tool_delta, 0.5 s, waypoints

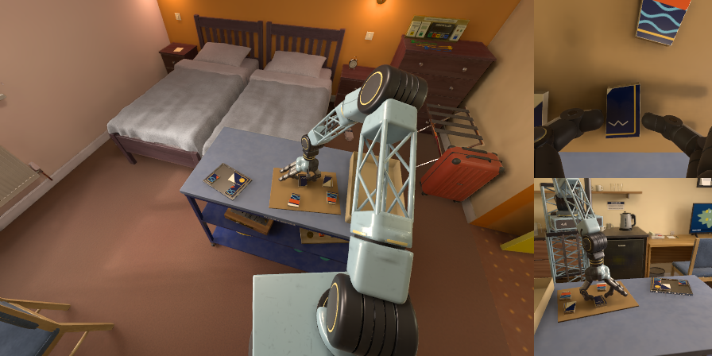R 203 930 742, -3 100 0, -99 -3 13, 48, tips 0 -37 158, 30 125 157, 0 35 161, -30 125 157. Base. Camera 1801, 0 78 63, 100 0 0

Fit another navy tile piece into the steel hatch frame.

R502499510500500496501t500501501i500500500m500501500r500501499 B500500500
